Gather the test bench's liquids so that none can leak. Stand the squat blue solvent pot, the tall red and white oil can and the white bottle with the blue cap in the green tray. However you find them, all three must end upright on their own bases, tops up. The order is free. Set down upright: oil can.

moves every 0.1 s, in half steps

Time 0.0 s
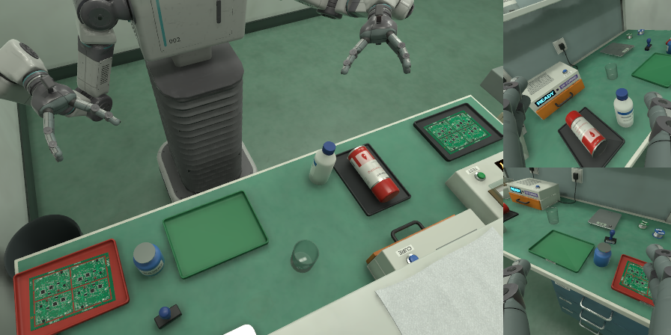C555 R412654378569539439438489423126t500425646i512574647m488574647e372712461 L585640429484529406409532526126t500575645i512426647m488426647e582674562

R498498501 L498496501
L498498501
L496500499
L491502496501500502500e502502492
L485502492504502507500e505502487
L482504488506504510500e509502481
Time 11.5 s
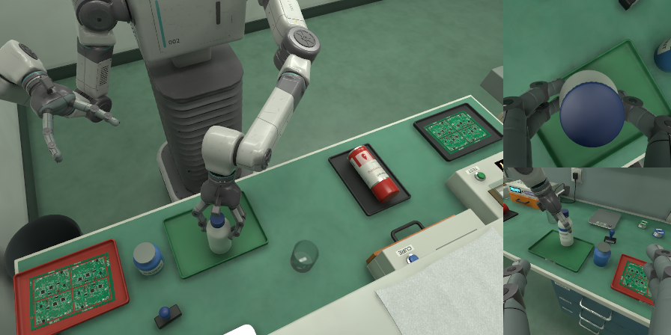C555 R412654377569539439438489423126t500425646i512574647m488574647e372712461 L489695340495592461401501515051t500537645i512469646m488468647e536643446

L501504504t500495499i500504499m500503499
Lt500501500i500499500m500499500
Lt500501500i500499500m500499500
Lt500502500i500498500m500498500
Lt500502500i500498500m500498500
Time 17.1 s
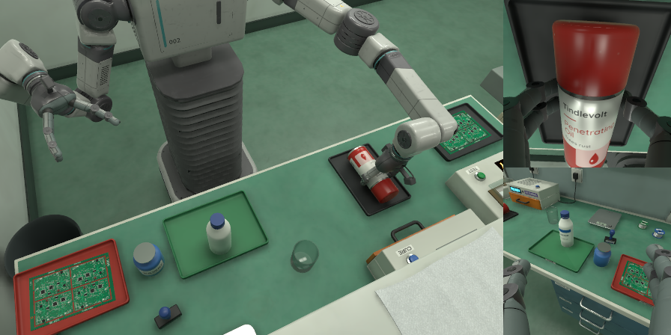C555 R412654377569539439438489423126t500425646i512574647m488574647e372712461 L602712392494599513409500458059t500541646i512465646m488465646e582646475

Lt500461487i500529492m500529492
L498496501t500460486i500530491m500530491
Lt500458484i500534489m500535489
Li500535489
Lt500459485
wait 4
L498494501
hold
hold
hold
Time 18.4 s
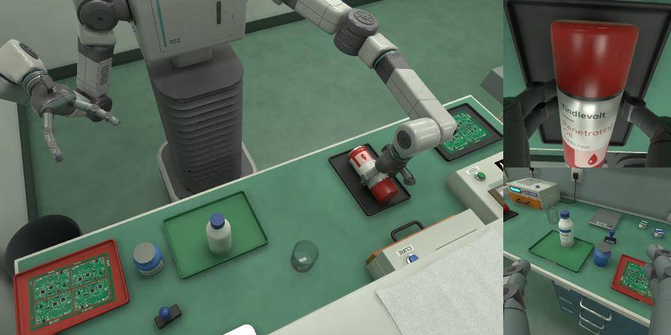C555 R412654377569539439438489423126t500425646i512574647m488574647e372712461 L602712391494599513409500458058t500539645i512465646m488465646e581646475

L493468502498500500500
L489440502494502499500
L478426499487508495500
L464432497480514491500
L444442493474518490500e528502546
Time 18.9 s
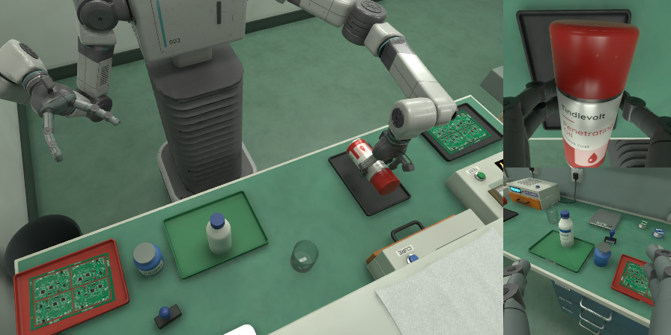C555 R412654378569539439438489423126t500425646i512574647m488574647e372712461 L596698390500600501406500465058t500539645i512465646m488465646e587642482

L429456489469520491500e525508543
L419470487467520492500
L415478486467520492500
L413480485466520494500
L413482485468520494500
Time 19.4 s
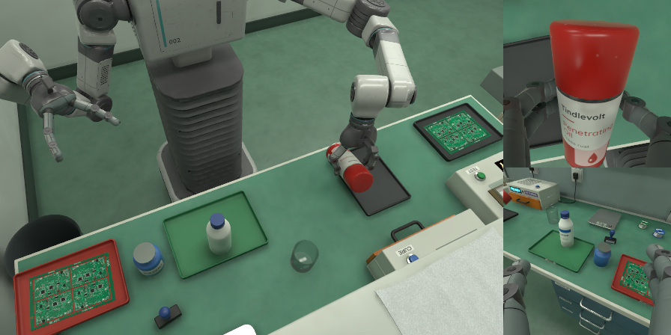C555 R412654377569539439438489423126t500425646i512574647m488574647e372712461 L575692385505595470402500483058t500539645i512465646m488465646e593644493

L415480486468520496500
L415482486468520496500
L417484486466518498500
L415484486465520500500
L417484486467520502500
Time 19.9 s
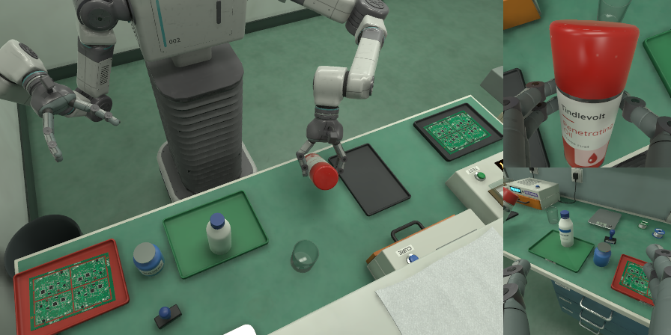C555 R412654377569539439438489423126t500425646i512574647m488574647e372712461 L553688380500582442400500501058t500539645i512465646m488465646e594648497

L419482485467520502500
L415484484467520502500
L417482484466520504500
L415484484466520506500
L417484484466520506500
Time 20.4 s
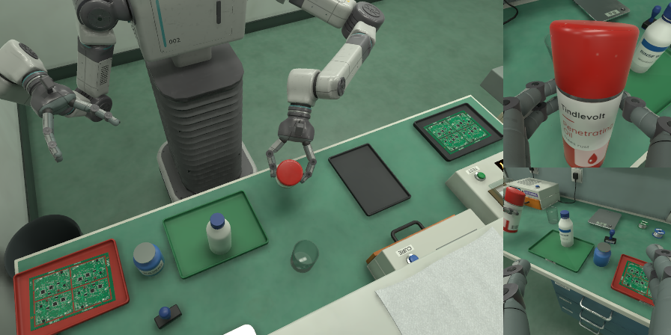C555 R412654377569539439438489423126t500425646i512574647m488574647e372712461 L530684374485560421402500519058t500539645i512465646m488465646e593654498

L417484484468520507500
L419484485467520509500
L415486484467522511500
L422488483469520511500
L420496483469520511500
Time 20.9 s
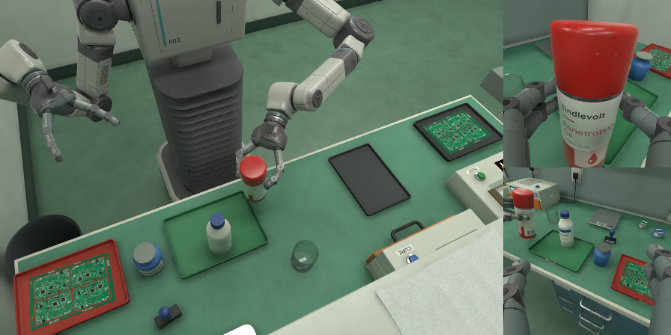C555 R412654377569539439438489423126t500425646i512574647m488574647e372712461 L508681368466532412407500536058t500539645i512465646m488465646e588663494

L426508484470518513500
L445528489474516512500
L468538494481512510500
L487526501488506505500
L495508503
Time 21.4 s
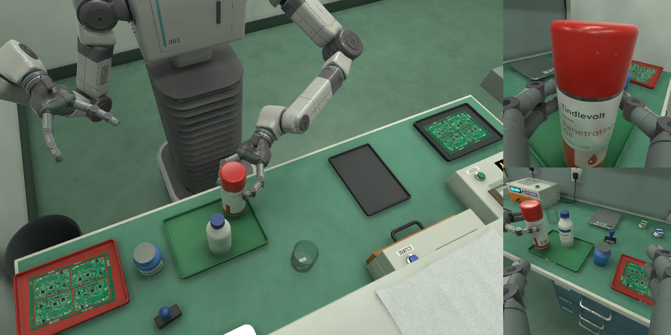C555 R412654377569539439438489423126t500425646i512574647m488574647e372712461 L497687366454513412411500546058t500539645i512465646m488465646e581674492

hold
hold
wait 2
L503498503
hold
hold
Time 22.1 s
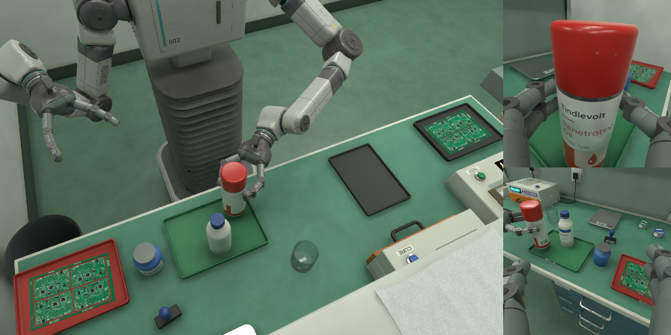C555 R412654377569539439438489423126t500425646i512574647m488574647e372712461 L498687366454514412411500546058t500539645i512465646m488465646e581674492

hold
L500510502502500499500
L500524500
L500526500502502499500
L501520502
L504512501
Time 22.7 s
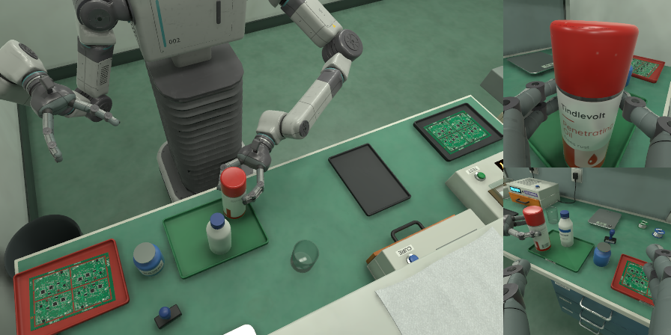C555 R412654377569539439438489423126t500425646i512574647m488574647e372712461 L498693365454515413412501547058t500539645i512465646m488465646e581674492

L499510504t500468491i500527493m500527493
L499502504t500489499i500510499m500510499
Lt500501500i500499500m500499500
Lt500501500i500499500m500499500
Lt500501500i500498500m500498500
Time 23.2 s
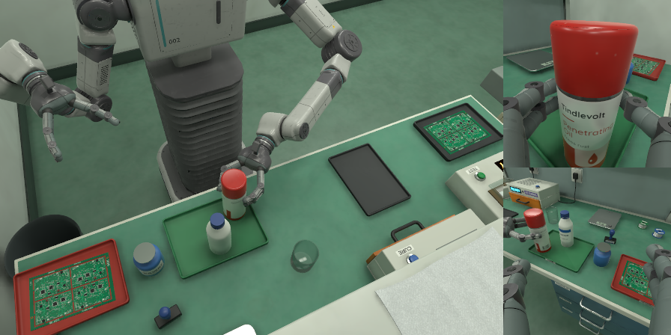C555 R412654377569539439438489423126t500425646i512574647m488574647e372712461 L498694365454515413412501547062t500542645i512463647m488463647e581674492

Lt500502500i500498500m500498500
L500498502t500505500i500493500m500494500
Lt500511500i500488500m500488500
Lt500508500i500490500m500490500
Lt500504501
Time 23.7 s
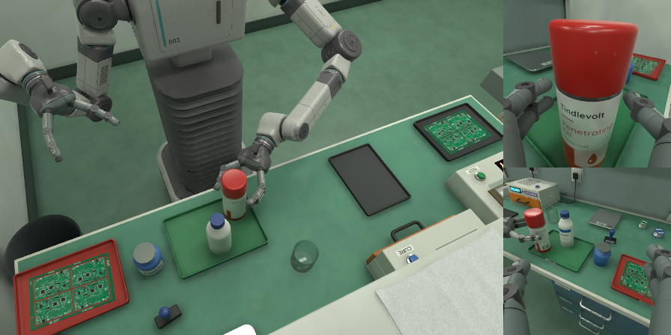C555 R412654377569539439438489423126t500425646i512574647m488574647e372712461 L498695365454516413412501547082t500551645i512452647m488452647e581674492

hold
Lt500499500
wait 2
R513514479507502506500t500503500i500498500m500498500 L511478521
R528530453515504514500t500508500i500492500m500492500 L523458542
R541542434522504520500t500512500i500488500m500488500e470472437 L535444560500496500500
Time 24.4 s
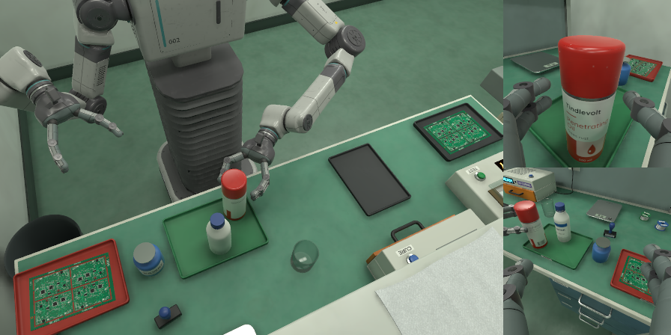C555 R416659371565548441437491423121t500430646i512568647m488568647e369710457 L501689371454516413411501546082t500550645i512451647m488451647e584673495

R545550424525504523500t500511500i500489500m500489500e475466424 L544442566500492500500
R546554420525506525500t500509499i500490499m500490499e481462417 L560450568500488500500
R546556419525506525500t500506500i500496500m500496500e490458411 L573462565500488500500
R547556415527506525500t500504500i500496500m500496500e504456406 L582470563500486500500
R546554419527506523500t500504502i500493501m500493501e520454410 L579472558500486500500
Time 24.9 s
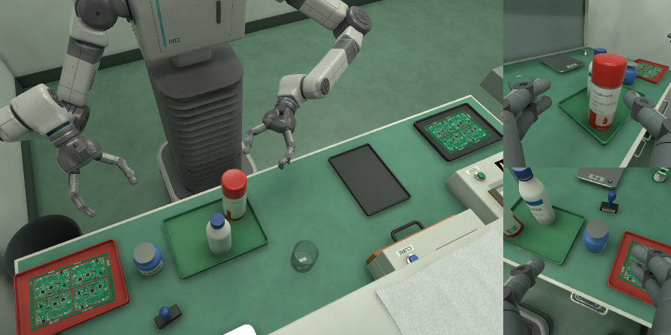C555 R428675348549574453435496424098t500442646i512557647m488557647e365700435 L519679387464516408407500536082t500550645i512451647m488451647e592669517

R548558419527506523500t500496500i500498500m500498500 L570476552500488502500
R547560425527506523500t500500499e520444416 L556478542498490501500
R539560439524506520500t500513500i500490500m500490500e520452433 L533488526
R528554459519504515500t500502499i500502499m500502499e519468455
R517534479510502509500e512482474 L500496502
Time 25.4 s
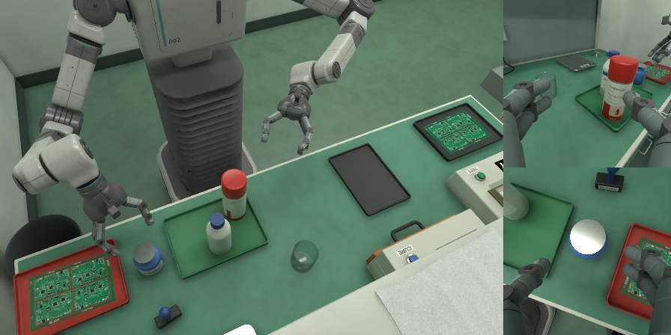C555 R438691333533590470432500427086t500448646i512551647m488551647e371688417 L529676394470515406405500531082t500550645i512451647m488451647e595664530

hold
R499496504i500503500m500503500
hold
hold
hold
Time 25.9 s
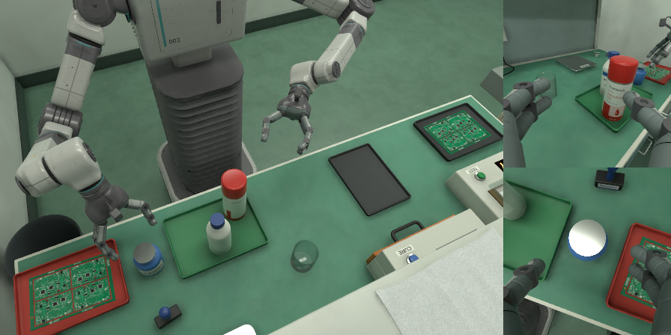C555 R438692333532590469432500427096t500443645i512556647m488556647e371687416 L529676394470515406405500531082t500550645i512451647m488451647e595664530

R500496502
R500494502 L498500501
hold
L500498502
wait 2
R507520496t500508500i500494500m500494500
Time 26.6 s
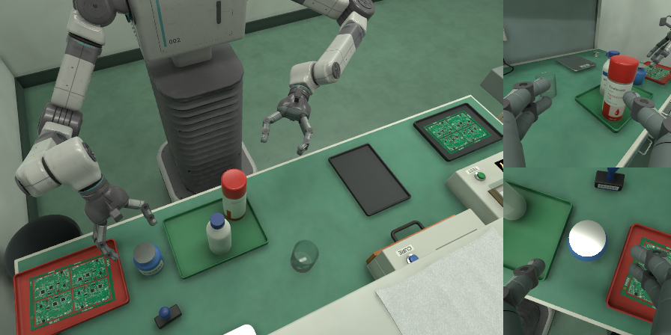C555 R438691332532590469432500427096t500443645i512556647m488556647e371687416 L529676394470515406405500531082t500550645i512451647m488451647e595664530

R513544487t500514500i500489500m500489500
R518556484502500500500i500488500m500488500
R519554482i500488500m500488500e522514503
R518546486i500495500m500495500e522514503
R515540489t500502500i500495500m500495500e518510504
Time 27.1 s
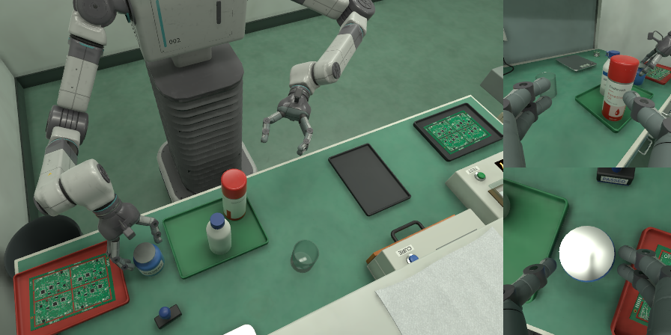C555 R442705328532590471432500427068t500456645i512542647m488542647e375690417 L529676394470515406405500531082t500550645i512451647m488451647e595664530

R511530490t500495500i500499500m500499500
R508524494t500502500i500492500m500492500
R505512497i500498500m500498500
Rt500506500i500497500m500497500
Rt500513499i500492499m500492499
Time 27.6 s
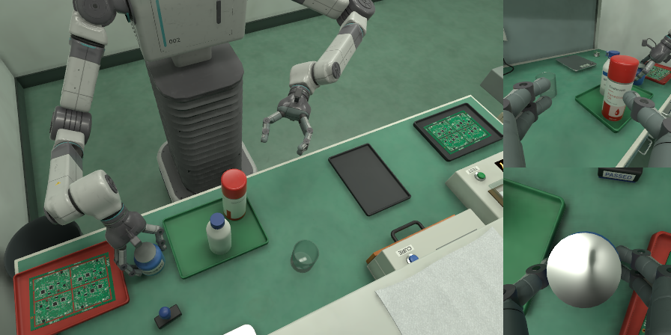C555 R444710326532590470432500427063t500458645i512538647m488538647e376691417 L529676394470515406405500531082t500550645i512451647m488451647e595664530

Rt500511499
Rt500517497i500487498m500486498
Rt500519496i500485497m500484497
Rt500523495i500481496m500480496
Rt500523495
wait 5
R497494503
hold
hold
hold
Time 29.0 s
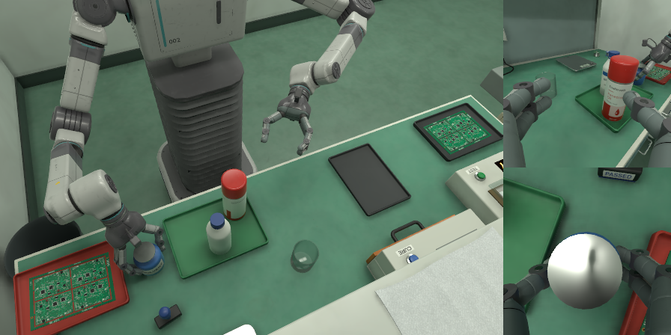C555 R444710326532590470432500427059t500460645i512536646m488537646e376691417 L529676394470515406405500531082t500550645i512451647m488451647e595664530

R501466504
R504436507
R515420522498504500500e513486480
R531424540e506486483
R549450563500506500500e498490489
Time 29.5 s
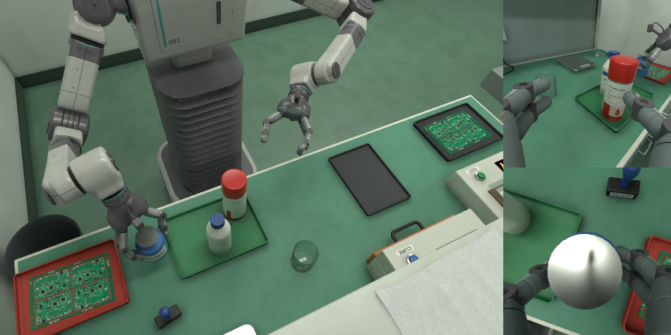C555 R449695332532590469430500428059t500460645i512536646m488537646e377688414 L529676394470515406405500531082t500550645i512451647m488451647e595664530

R559476578500506500500e502498499
R568496586500506498500e500500502
R561504578500506498500
R540530555502504500500
R520550527502502500500
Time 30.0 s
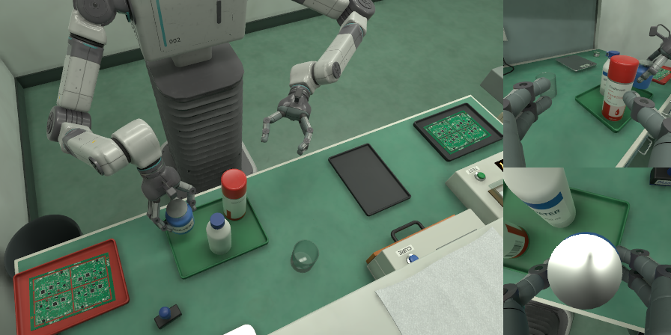C555 R463699350530590468427500432059t500460645i512536646m488537646e376689415 L529676394470515406405500531082t500550645i512451647m488451647e595664530

R506538508
hold
hold
hold
R498510501499500498500
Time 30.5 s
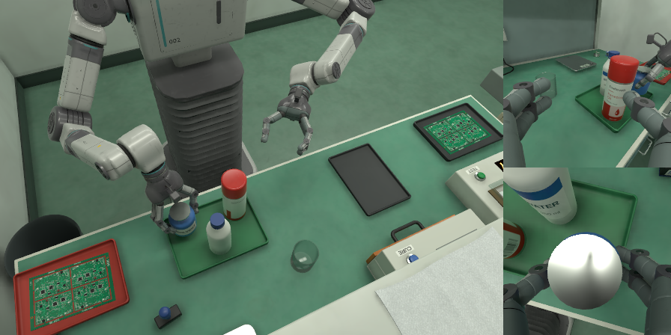C555 R464703350530590468426500432059t500460645i512536646m488537646e376690417 L529676394470515406405500531082t500550645i512451647m488451647e595664530

R498526500497500495500
R496528499497500495500
R498518501499500496500
R498512501
R500510502t500518497i500486498m500485498e507508506
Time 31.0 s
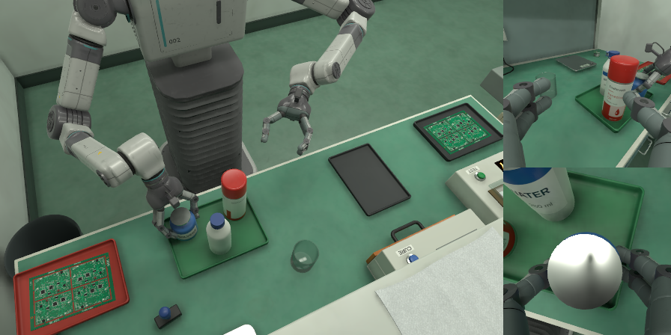C555 R463709350533588467426502432059t500460645i512536646m488537646e373693420 L529676394470515406405500531082t500550645i512451647m488451647e595664530

R500504502t500506500i500495500m500495500
R499502504t500499500i500501500m500501500
Rt500499500i500501500m500501500
Rt500499500i500502500m500502500
Rt500498500i500502500m500502500
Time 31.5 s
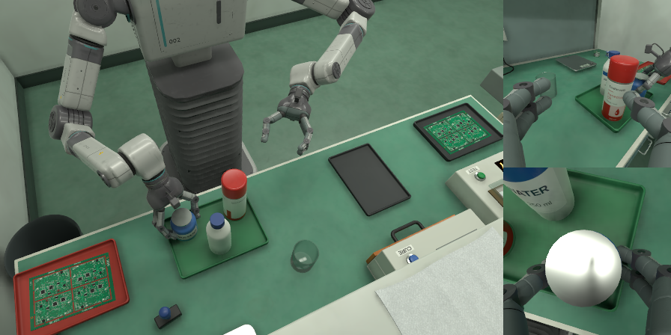C555 R463710350533588467426502432064t500458646i512538647m488539646e374693421 L529676394470515406405500531082t500550645i512451647m488451647e595664530

Rt500495500i500507500m500506500
Rt500488500i500512500m500511500
Rt500492500
hold
hold
Ri500501500
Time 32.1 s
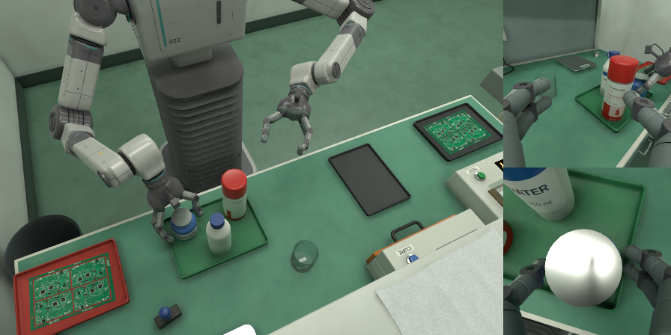C555 R463710350533588467426502432084t500449646i512550647m488550646e374693421 L529676394470515406405500531082t500550645i512451647m488451647e595664530

hold
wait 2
R489470512t500498500i500503500m500503500
R480440522t500492500i500508500m500508500
R473416528e487482487
R468404531e492478482
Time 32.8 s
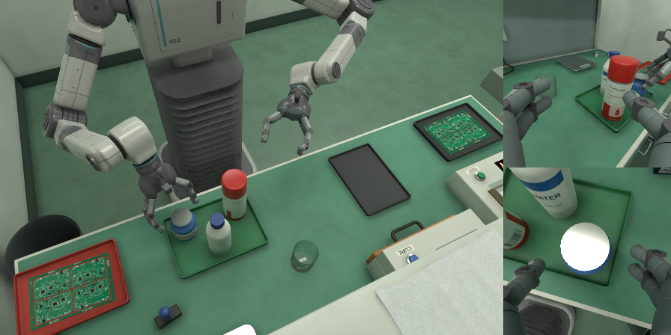C555 R459697354533588467426502432097t500442646i512557647m488557647e371691420 L529676394470515406405500531082t500550645i512451647m488451647e595664530

R470396532e482462471
R473396528e474444463
R475408525e468436461
R480426522e471440468
R488458514e482462481
